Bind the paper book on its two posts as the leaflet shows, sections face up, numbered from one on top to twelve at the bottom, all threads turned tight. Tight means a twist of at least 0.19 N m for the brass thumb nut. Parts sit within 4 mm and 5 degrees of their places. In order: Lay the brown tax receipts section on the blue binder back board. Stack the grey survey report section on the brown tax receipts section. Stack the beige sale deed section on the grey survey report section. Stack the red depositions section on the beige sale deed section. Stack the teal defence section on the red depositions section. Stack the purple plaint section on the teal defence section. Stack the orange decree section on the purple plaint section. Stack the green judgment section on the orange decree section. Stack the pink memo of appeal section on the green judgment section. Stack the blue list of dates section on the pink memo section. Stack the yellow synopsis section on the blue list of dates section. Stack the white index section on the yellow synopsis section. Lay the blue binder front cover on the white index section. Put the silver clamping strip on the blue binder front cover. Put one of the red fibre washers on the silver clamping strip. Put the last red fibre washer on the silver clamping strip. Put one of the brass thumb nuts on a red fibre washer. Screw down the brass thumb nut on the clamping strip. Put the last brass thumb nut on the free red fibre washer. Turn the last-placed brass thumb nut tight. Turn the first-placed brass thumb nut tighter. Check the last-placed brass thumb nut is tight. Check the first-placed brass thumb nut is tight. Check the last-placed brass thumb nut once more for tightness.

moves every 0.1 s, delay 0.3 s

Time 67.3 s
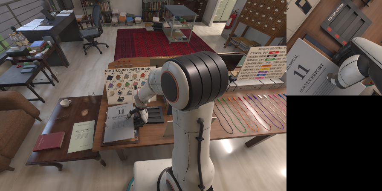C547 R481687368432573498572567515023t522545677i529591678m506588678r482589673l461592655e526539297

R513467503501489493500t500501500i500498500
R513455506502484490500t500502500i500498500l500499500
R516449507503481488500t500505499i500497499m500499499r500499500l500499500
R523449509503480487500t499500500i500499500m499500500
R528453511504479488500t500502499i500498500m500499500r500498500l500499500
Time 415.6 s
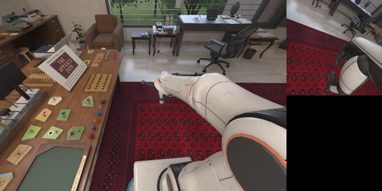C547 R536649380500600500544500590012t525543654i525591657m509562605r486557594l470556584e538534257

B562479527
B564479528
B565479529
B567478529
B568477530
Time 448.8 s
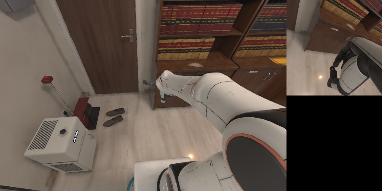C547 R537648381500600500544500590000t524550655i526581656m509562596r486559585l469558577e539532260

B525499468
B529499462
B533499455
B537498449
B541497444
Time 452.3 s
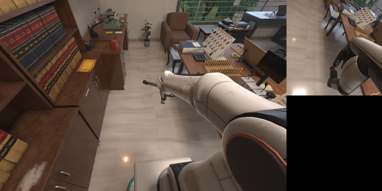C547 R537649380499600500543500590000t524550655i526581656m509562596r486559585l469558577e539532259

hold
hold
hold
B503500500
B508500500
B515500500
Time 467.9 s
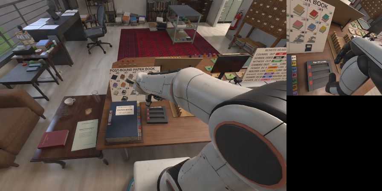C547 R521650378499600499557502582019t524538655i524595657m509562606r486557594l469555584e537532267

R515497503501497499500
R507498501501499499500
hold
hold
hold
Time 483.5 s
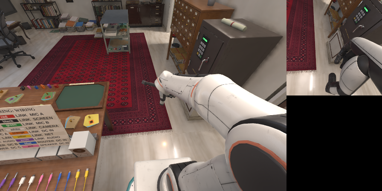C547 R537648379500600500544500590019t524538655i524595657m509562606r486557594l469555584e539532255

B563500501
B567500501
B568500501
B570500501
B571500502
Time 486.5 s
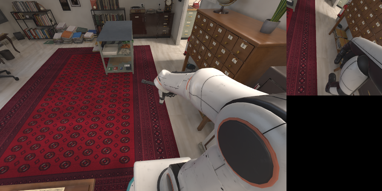C546 R536648386500600500543500590019t524538655i524595657m509562606r486557594l470555585e538533268

B533500500
B532500500
B524500500
B515500501
B510500501
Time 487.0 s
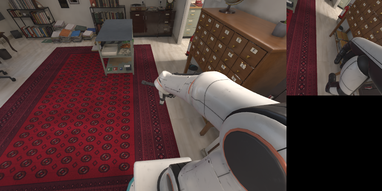C547 R537649380500600500543500590019t524538655i524595657m509562606r486557594l470555585e539534259

B506500500
hold
hold
hold
hold
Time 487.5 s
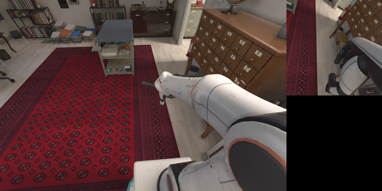C547 R537649379500600500543500590019t524538655i524595657m509562606r486557594l470555585e539534258

hold
hold
B503500504
B508500510
B513500517
B518500524
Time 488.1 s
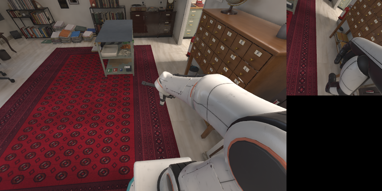C547 R537649379500600500543500590019t524538655i524595657m509562606r486557594l470555585e539534259

B523500530
B527500536
B531500542
B536500548
B540501554
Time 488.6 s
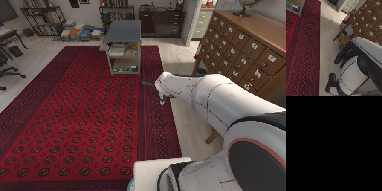C547 R537649379500600500543500590019t524538655i524595657m509562606r486557594l470555585e539534259

B543502558
B548502564
B551501568
B553502571
B555502574
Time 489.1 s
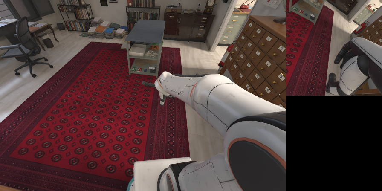C547 R537649379500600500543500590019t524538655i524595657m509562606r486557594l470555585e539534259

B557503577
B559503579
B562503582
B561503582
B561503583
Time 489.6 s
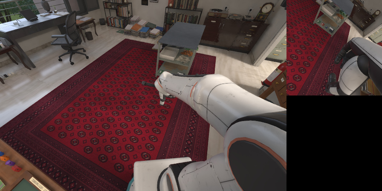C547 R537649379500600500543500590019t524538655i524595657m509562606r486557594l470555585e539534259

B562503584
B562503583
B561503582
B560503580
B558503579
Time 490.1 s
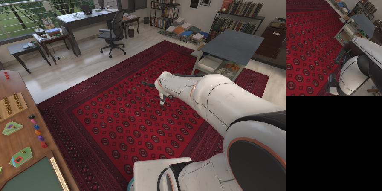C547 R537649379500600500543500590019t524538655i524595657m509562606r486557594l470555585e539534259

B557503577
B554502572
B552502570
B548502565
B545501561
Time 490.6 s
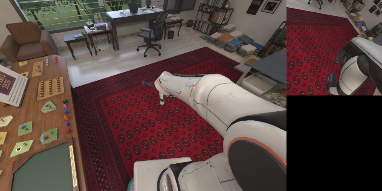C547 R537649379500600500543500590019t524538655i524595657m509562606r486557594l470555585e539534259

B542501556
B538501550
B533500545
B529500539
B525500533
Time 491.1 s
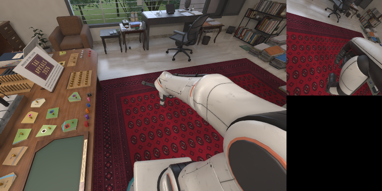C547 R537649379500600500543500590019t524538655i524595657m509562606r486557594l470555585e539534259

B520500527
B515500520
B510500513
B505500507
B502500502
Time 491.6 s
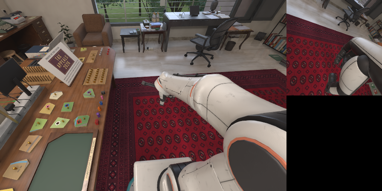C547 R537649379500600500543500590019t524538655i524595657m509562606r486557594l470555585e539534259

B504499502
B508497504
B513495505
B517494507
B521493509
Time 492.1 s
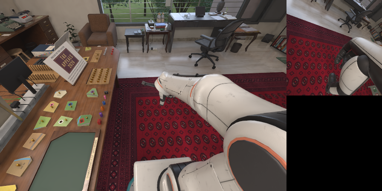C547 R537649379500600500543500590019t524538655i524595657m509562606r486557594l470555585e539534259

B525491511
B529490512
B532489514
B536488516
B540486518
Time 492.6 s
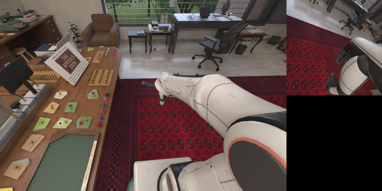C547 R537649379500600500544500590019t524538655i524595657m509562606r486557594l470555585e539534259

B544485519
B547485520
B551484522
B553482523
B556481524
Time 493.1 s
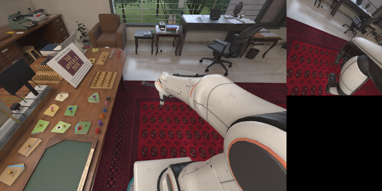C547 R537649379500600500543500590019t524538655i524595657m509562606r486557594l470555585e539534259

B559481526
B560480526
B563479527
B565479528
B567479530
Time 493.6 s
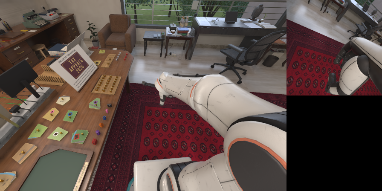C547 R537649379500600500543500590019t524538655i524595657m509562606r486557594l470555585e539534259

B568478530
B569477530
B570478530
B571477530
B572477531
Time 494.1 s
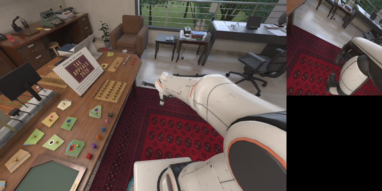C547 R537648380500600500543500590019t524538655i524595657m509562606r486557594l470555585e540534260

B570477531
B571477531
B571477530
B570477530
B567478530
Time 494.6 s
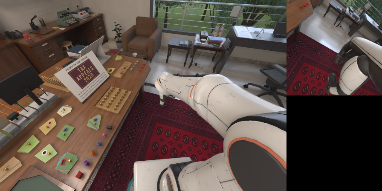C547 R536649380500600500543500590019t524538655i524595657m509562606r486557594l470555585e539534259

B567479530
B566479529
B564479528
B562480527
B561480526
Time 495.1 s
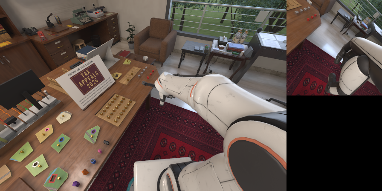C547 R537649379500600500544500590019t524538655i524595657m509562606r486557594l470555585e539534259

B559480525
B556481524
B554482523
B550484522
B547485521
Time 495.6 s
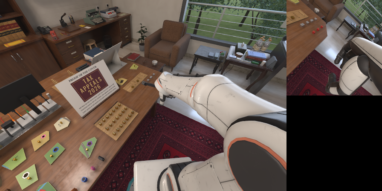C547 R536649379500600500543500590019t524538655i524595657m509562606r486557594l470555585e538534258

B544485519
B541486518
B536488516
B532489514
B529490512
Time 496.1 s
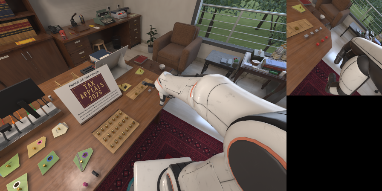C547 R537649379500600500543500590019t524538655i524595657m509562606r486557594l470555585e539534259

B525491511
B521493510
B517494507
B513496505
B508497504
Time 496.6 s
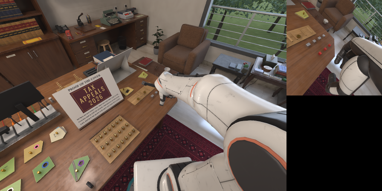C547 R537649379500600500543500590019t524538655i524595657m509562606r486557594l470555585e539534259

B504499502
hold
hold
hold
R500501500500499500500
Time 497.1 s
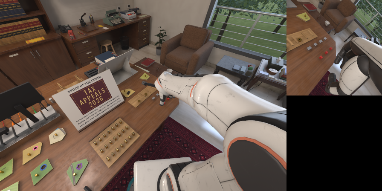C547 R537649379500600500543500590019t524538655i524595657m509562606r486557594l470555585e539534259

R497500503500496500500
R493499506500491500500
R487504511500484500500
R483511515500479500500
R483515516500479501500
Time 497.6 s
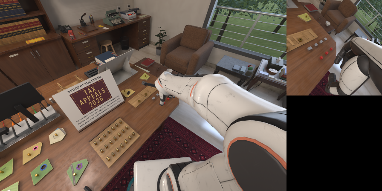C547 R536649380500600500541500591019t524538655i524595657m509562606r486557594l470555585e539534259

R486514514501481501500
R488512512501483501500
R490510510501486501500
R491510509501488501500
R491511508501488501500
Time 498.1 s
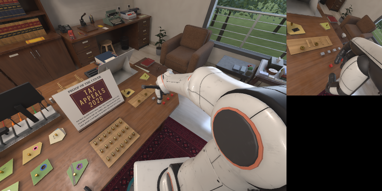C547 R528653387501600499507501600019t524538655i524595657m509562606r486557594l470555585e538534268

R491510508501487502500
R491510509501487502500
R490511510501486501500
R489512511501485501500
R488514511500484501500
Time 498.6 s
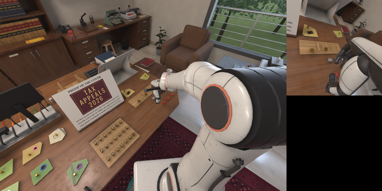C547 R523659392501600499482501598019t524538655i524595657m509562606r486557594l470555585e537534278

R487515513501481501500
R485518515501478502500
R483520517500476502500
R482521517500475502500
R483520517501475501500
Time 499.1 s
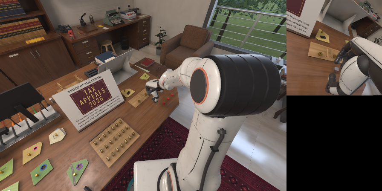C547 R517666399502600500453501588019t524538655i524595657m509562606r486557594l470555585e537538292

R483520517501475501500
R483521516500475502500
R483521516500475502500
R484521516500476501500
R484521516500476501500
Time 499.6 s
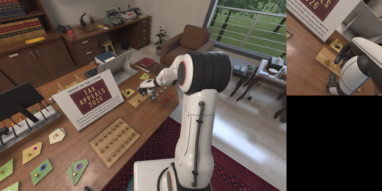C547 R507676409502600500418501557019t524538655i524595657m509562606r486557594l470555585e537548314

R484522516500475501500
R485522515500475501500
R487521513500479501500
R492515509500486501500
R496508504501493501500
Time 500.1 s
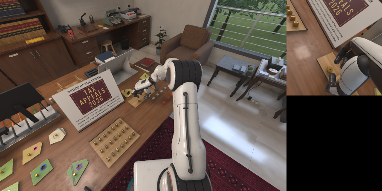C547 R498688418501600500401501512019t524538655i524595657m509562606r486557594l470555585e535566334

R499503501501497501500
hold
hold
hold
R499509497
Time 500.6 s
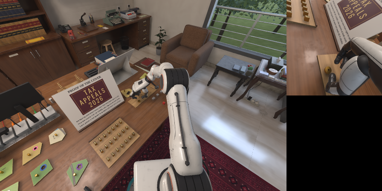C547 R494694422500600500401500487019t524538655i524595657m509562606r486557594l470555585e532580342

R498517495
R498520495
R499516497
R500513498
R500510499
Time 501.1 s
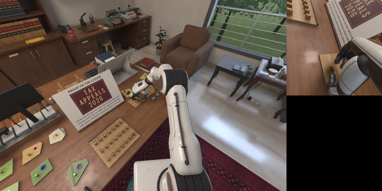C547 R493699421500600500401500487019t524538655i524595657m509562606r486557594l470555585e532581343

R501505500
hold
hold
R501502500500500499500t500504500i500498501
Rt500506500i500496501
Ri500496501
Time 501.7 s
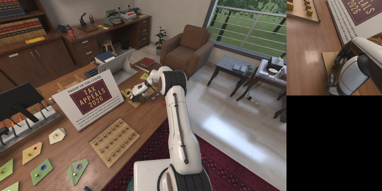C547 R493704421499600500401499487019t524538655i524595656m509562606r486557594l470555585e532584345

Ri500495500
Ri500495500
Rt500502500i500495500
Rt500502500i501496501
Rt500499500i500500501
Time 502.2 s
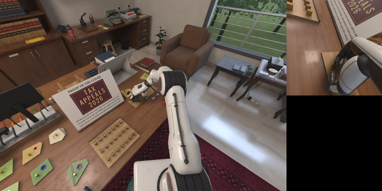C547 R493704421500600500401500488011t524543655i525591656m509562606r486557594l470555585e532584345

Rt500502499i500498499m500500498r500500499l501501499
Rt501506497i501495497m500499495r500500496l501501496
Rt501508496i501492496
Rt501507497i501493497m500500495r500500496l501501496
Rt501508498i501492498m500500495r499500496l501501496
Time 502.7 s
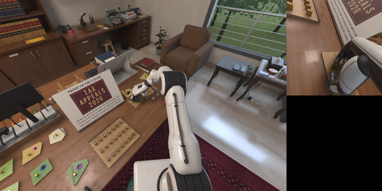C547 R493704421500600500401500488009t524544655i525587656m509562605r486557594l470555584e532584345

Rm500500496r499500496
Rm500500496r500501496l500501497
R501500499m500500496r500501496l500501497
R501497499m500500496r500501496l500501497
R501492499m500501496r500501496l500501497
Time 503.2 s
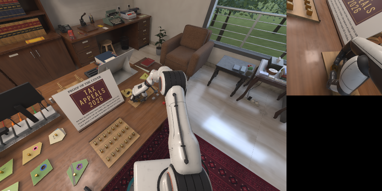C547 R493704421500600500401500488006t525546654i525586655m509561597r486557587l470557578e532584345

R500487499
R501485499500502500500m500502498r499502498l500501498
R504486496500507500500
R508485492500513500500
R512481488500518500500m500501499r500502499
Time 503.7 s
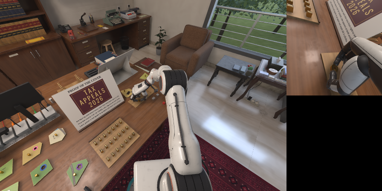C547 R493701421500600500401500488007t525546654i525586656m509562590r486559581l469559573e532582343

R515478485500522500500
R517477483500525500500
R517478483500525500500
R516479483500524500500
R517479483500524500500
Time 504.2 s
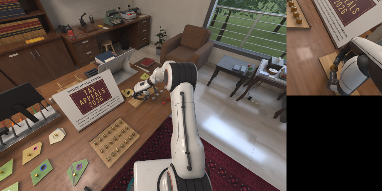C547 R498691416500600500401500515008t525546654i525586656m509564589r486561579l469560572e535566334

R518479482500524500500
R518479482500524499500
R517480482500524499500
R517481482500524499500
R517481482499524499500
